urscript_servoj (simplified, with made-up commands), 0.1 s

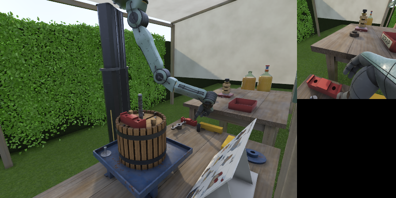R joints 11 19 56 45 -88 -66, 510 83 93, -43 27 -86, 53 85 0, 54, tips 20 20 148, 31 93 150, 8 93 150, -13 48 79. Torso joints 728. Base. Camera 412 -1020 519, -25 93 -26, 97 25 -3
servoj([0.1898, 0.3288, 0.9691, 0.7844, -1.5328, -1.1463])
rq_move(136)
set_thumb([0.020, 0.020, 0.148])
set_index([0.031, 0.093, 0.150])
set_middle([0.008, 0.093, 0.150])
set_ring([-0.013, 0.048, 0.079])
set_torso([0.728])
set_base([0.000, 0.000, 0.0000])

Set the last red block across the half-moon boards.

servoj([0.1730, 0.2989, 0.9464, 0.7911, -1.4853, -1.1720])
rq_move(135)
set_ring([-0.013, 0.049, 0.079])
set_base([0.000, 0.000, -0.0001])
